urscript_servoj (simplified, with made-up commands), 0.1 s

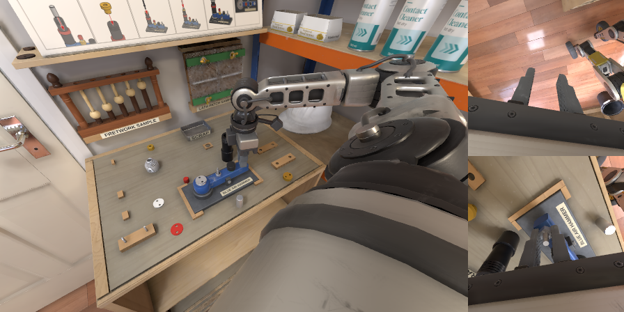R joints 40 85 -52 120 -98 81 160, 333 -375 81, 0 1 -100, -80 60 0, 17. L joints 122 80 -103 129 106 -101 4, 310 309 239, 0 0 -100, -71 -70 0, 35. Torso joints 481. Base. Head -49 44. Camera 94 -62 478, 47 -54 -69, -75 -66 0
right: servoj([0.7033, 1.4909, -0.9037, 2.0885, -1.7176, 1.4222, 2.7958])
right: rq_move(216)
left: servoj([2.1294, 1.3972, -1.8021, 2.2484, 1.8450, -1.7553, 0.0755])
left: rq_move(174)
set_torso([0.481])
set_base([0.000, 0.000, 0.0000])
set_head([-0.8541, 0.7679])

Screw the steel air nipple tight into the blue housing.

right: servoj([0.7033, 1.4867, -0.9017, 2.0873, -1.7192, 1.4253, 2.8366])
right: rq_move(236)
left: servoj([2.1290, 1.3974, -1.8025, 2.2474, 1.8444, -1.7550, 0.0742])
set_base([0.000, 0.000, -0.0003])
